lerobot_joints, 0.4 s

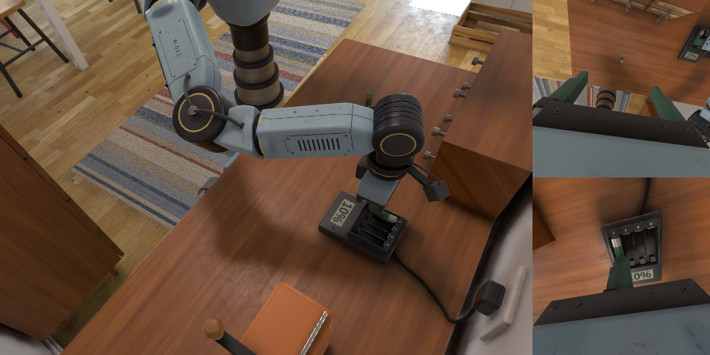R joints 58 40 -49 75 -119 100 24, 532 -333 54, 0 0 -100, 0 -100 0, 0. L joints 116 6 -90 77 115 -98 73, 420 -32 340, 0 0 -100, 0 -100 0, 110. Torso joints 202. Camera 620 -714 640, -41 45 -79, 82 56 -11
{"right_j1.pos": 57.5, "right_j2.pos": 39.6, "right_j3.pos": -49.0, "right_j4.pos": 74.6, "right_j5.pos": -118.8, "right_j6.pos": 100.3, "right_j7.pos": 23.5, "right_grip.pos": 0, "left_j1.pos": 116.5, "left_j2.pos": 5.6, "left_j3.pos": -90.0, "left_j4.pos": 76.7, "left_j5.pos": 115.3, "left_j6.pos": -98.3, "left_j7.pos": 73.1, "left_grip.pos": 100, "t1.pos": 202.0}

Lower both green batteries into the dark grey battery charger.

{"right_j1.pos": 57.7, "right_j2.pos": 40.7, "right_j3.pos": -48.4, "right_j4.pos": 77.6, "right_j5.pos": -117.9, "right_j6.pos": 101.3, "right_j7.pos": 24.6, "right_grip.pos": 36, "left_j1.pos": 116.5, "left_j2.pos": 5.6, "left_j3.pos": -89.9, "left_j4.pos": 76.8, "left_j5.pos": 115.3, "left_j6.pos": -98.3, "left_j7.pos": 73.2, "left_grip.pos": 100, "t1.pos": 201.9}
